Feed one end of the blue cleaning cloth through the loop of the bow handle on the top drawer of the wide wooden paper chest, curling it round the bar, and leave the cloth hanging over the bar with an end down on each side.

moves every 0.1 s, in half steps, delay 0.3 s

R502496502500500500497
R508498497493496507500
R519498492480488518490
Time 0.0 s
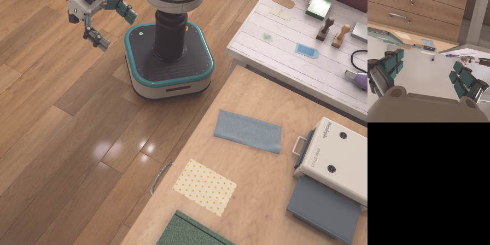C559 R473678427580539454550500586120e463565504

R534500482467478530500
R547502472457468541493
R556502465451462546500
R562502462449460546493
R566502460449456544500
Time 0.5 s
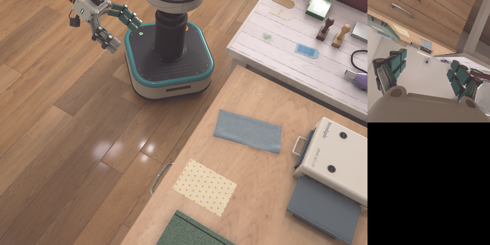C559 R479679423578544456537524590108e467563503

R567502458449456544493
R569502455451454542500
R569502457453452542493
R569504457453450542500
R569504457452448540494
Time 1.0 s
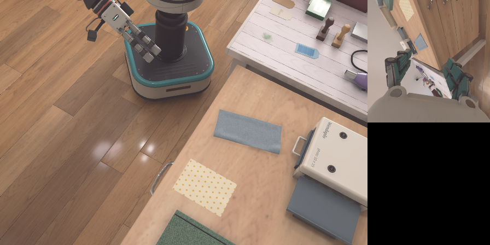C559 R498681411573558464475572565091e483559497

R569506457454446538500
R569508457456444537493
R569510457458444535500
R567510458458442533493
R567514458460440533500
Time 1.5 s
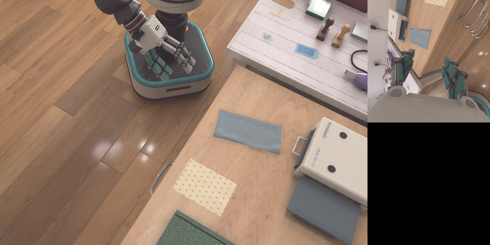C559 R516683399567569471431572511076e494558493

R568518460461438531494
R566522460461436531500
R560524463463434529494
R556524465465434526500
R549522470467434526497
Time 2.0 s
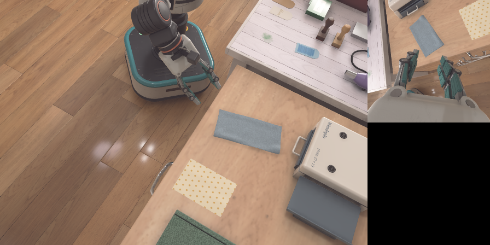C559 R535688387558578479427540444059e506563487

R538516477472444521500
R526510485482460514500
R515504492489476507500
hold
hold
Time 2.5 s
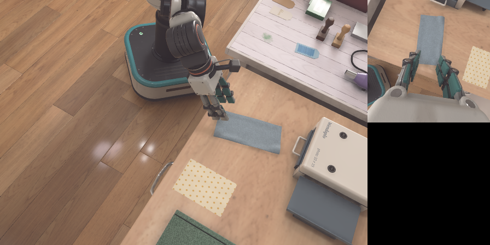C559 R548695378549586487468504405050e516571481

hold
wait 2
R500496504
R498494504
hold
hold
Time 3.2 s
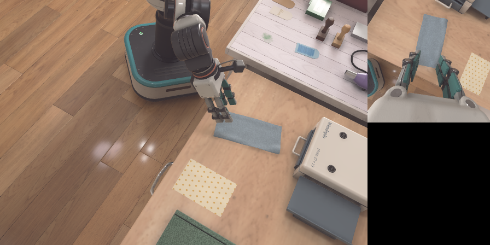C559 R549695378549587488475500403050e518572480

R502500500
R506508501
R510520501
R514532500
R516540500
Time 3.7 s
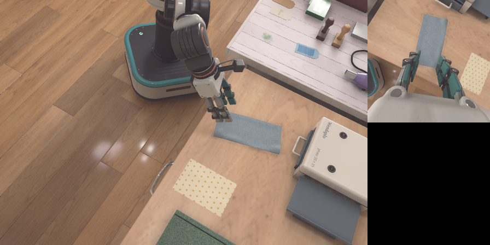C559 R549696378549587488475500403050e518572480

R514540500
R510534501
R504524502500498500500
R500516502500498500495
R498508502
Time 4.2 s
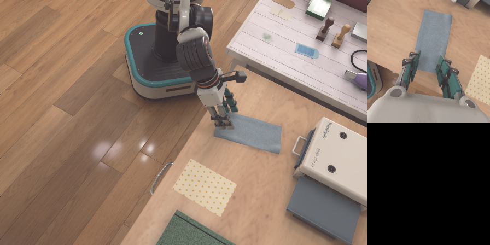C559 R553706378549587488475500403050e520578476

R498500502500500500490
R498502500500500500490
R498502500500500500490
R496500502500500500490
R496500502500500500490
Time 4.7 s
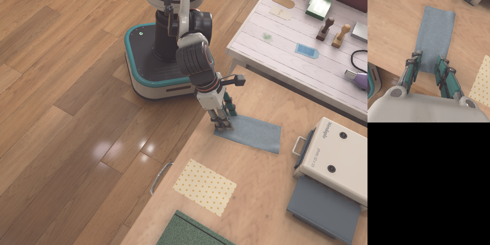C559 R553709378549586488475500403039e520582475

R496500502500500500490
R496498502500500500490
R496498502498500500491
R498498502498500500494
R498496502
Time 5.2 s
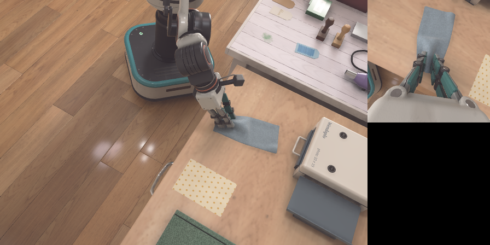C559 R553709378549586488476501403012e519582475

hold
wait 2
R504484502
R506468499
R504448500
R500432498
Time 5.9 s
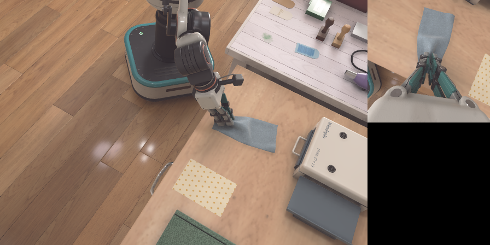C559 R552709378549586488476500403007e519581475

R498418496
R491410495500502500500
R481408494500504500500
R469412492500506500500
R448424490500510500500
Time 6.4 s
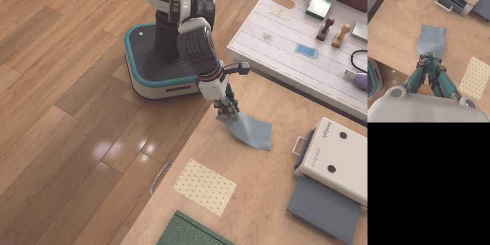C559 R553692377549587488475500403007e519569482

R430440486500514502500
R415456484500520502500
R409472483500522500500
R407484479500522500500
R408496473500522502500
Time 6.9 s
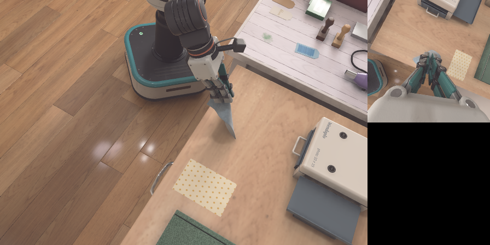C559 R541673374546587485468500405007e515561488

R415510464500520502500
R423524459500518502500
R434538454500516502500
R448544450498514502500
R466546450498512502500
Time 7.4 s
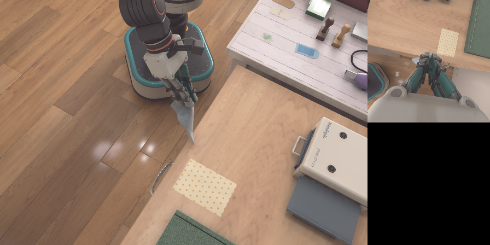C559 R514671365541588476448501415007e503565485

R484542454500508502500
R501534460
R512526466
R517520474
R514514482
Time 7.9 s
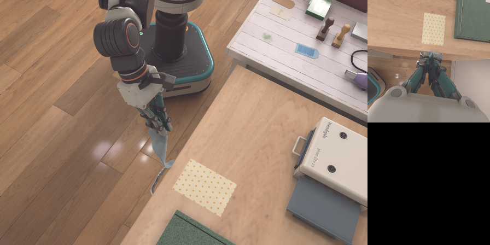C559 R504683352538588472440501420006e500579478

R507506491
hold
hold
hold
hold
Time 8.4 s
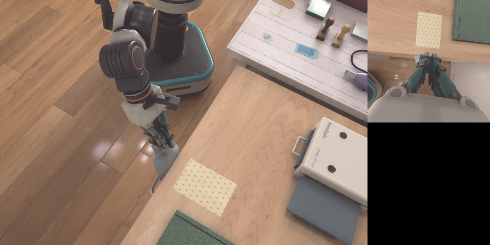C559 R506689345537588472439501420006e501589473

hold
R502496502
hold
R502494502
hold
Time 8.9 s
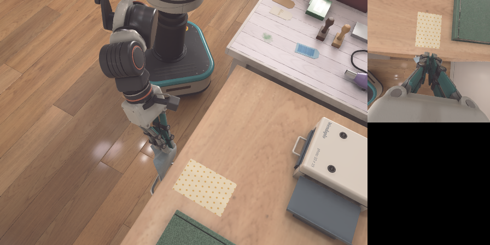C559 R506689345537588472439500420006e501588473

hold
hold
hold
hold
hold
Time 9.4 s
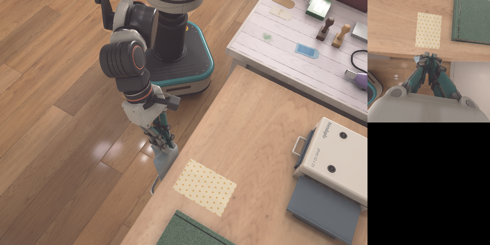C559 R506688345537588472439500420006e501588473

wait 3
R502498496
R499498490
R499498488
R499500488
R501504490
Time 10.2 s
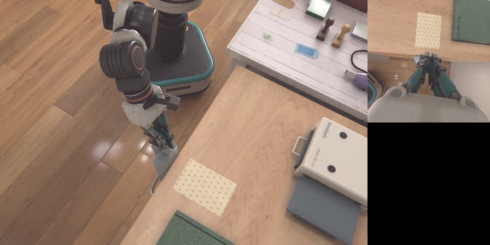C559 R506689344537588472439500420006e501590472

R501508492
R500512496
R500516500
R502522504
R502526504
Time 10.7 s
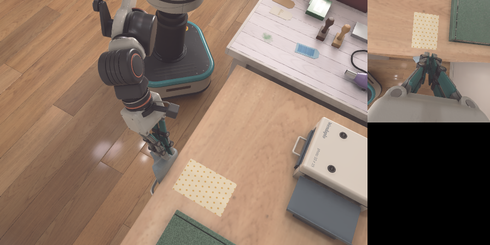C559 R506691341537588472439500420006e501595471

R503530506
R501532506
R499532506
R495530509
R491530511
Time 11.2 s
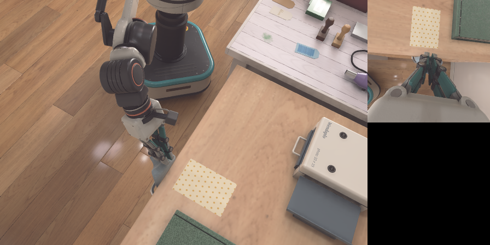C559 R506698341537588472439500420006e501599470

R489530511
R491526509
R493520507
R497508504
R498500504
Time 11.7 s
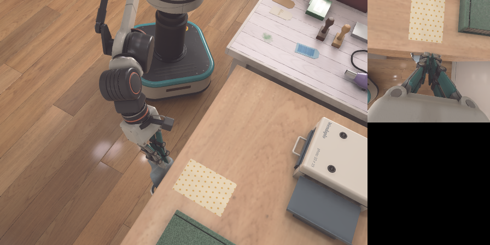C559 R504707343537588472439500420006e499603469

hold
hold
hold
hold
hold
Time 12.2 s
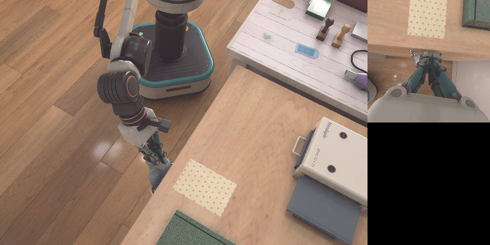C559 R503711344537588472439500420006e499605468

hold
hold
R500508504498500500500
R499520506
R493528511498500502500
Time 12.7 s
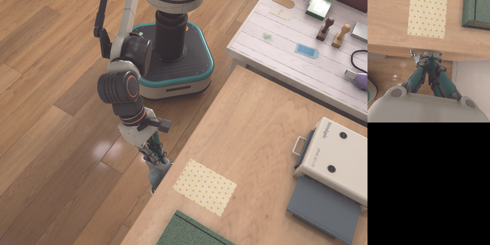C559 R503711344537588472439500420006e499605468

R488528518498500502500
R483526524498500502500
R479524527496500502500
R477526525496500502500
R479528523498500502500
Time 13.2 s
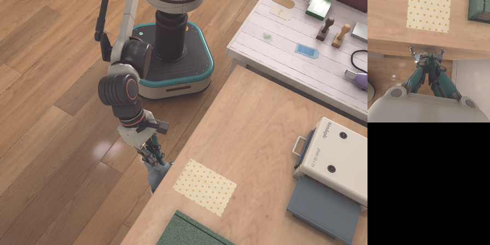C559 R501718346536588470439498421006e497607468

R482530518498500502500
R486530514496500502500
R489526509
R491518507498500502500
R495510505
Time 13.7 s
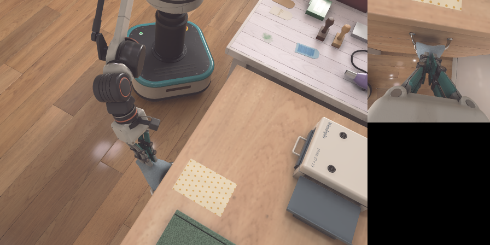C559 R495727352535588468439495421006e494608469

hold
hold
hold
hold
R502496502500500500523
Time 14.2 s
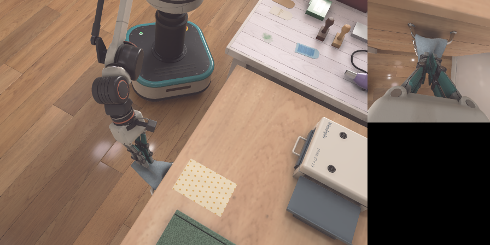C559 R493731353534588466439493421006e494610468

hold
R500496502
hold
hold
hold
R497492506500500500517
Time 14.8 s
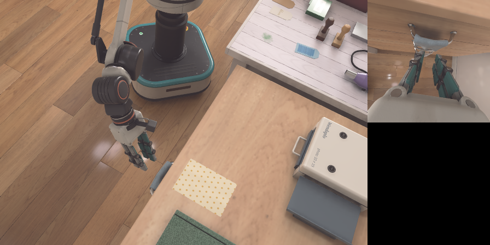C559 R493731353534588467439493421030e494610468

R490488513
R481480522500500500534
R474470531
R466460538500500500522
R461450541
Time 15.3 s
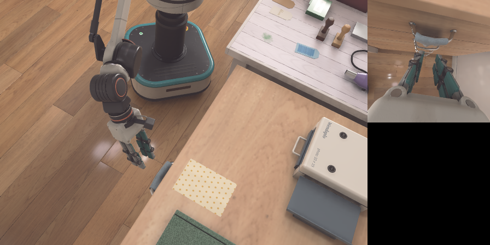C559 R491729355534588467439493421049e492607469

R461446541500500500507
R465450540
R472460532
R482474520
R489484511
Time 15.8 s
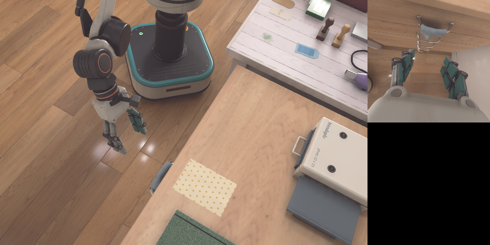C559 R480717366534588466439493421078e487591475

hold
R500496504500500502503
hold
R502496502
hold
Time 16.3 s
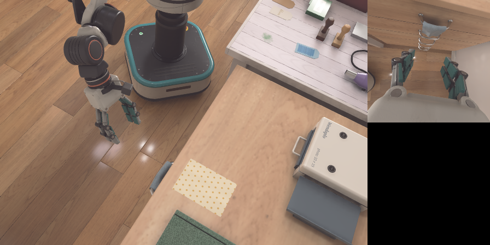C559 R477713369534588467439493421078e486588477

hold
hold
hold
hold
hold
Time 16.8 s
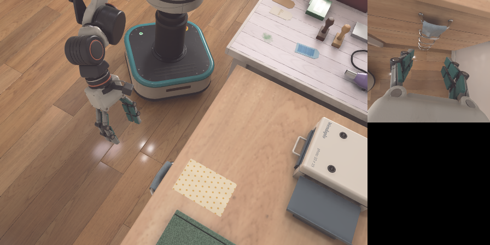C559 R477713369533588467439493421081e486587477

hold
hold
hold
hold
hold
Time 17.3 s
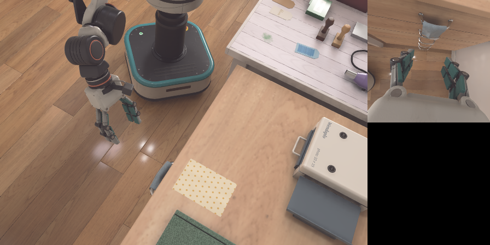C559 R477713369533588467439493421081e486587477

hold
hold
hold
hold
hold
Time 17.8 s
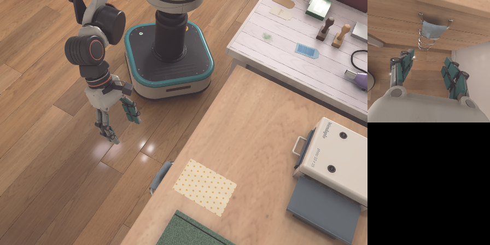C559 R477713369533588467439493421081e486587477

hold
hold
hold
hold
hold
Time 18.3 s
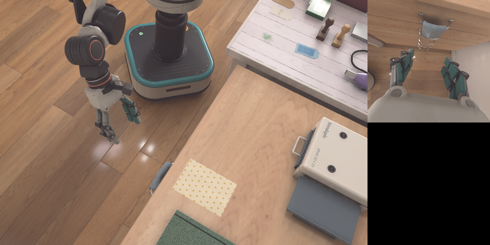C559 R477713369533588467439493421081e486587477

done
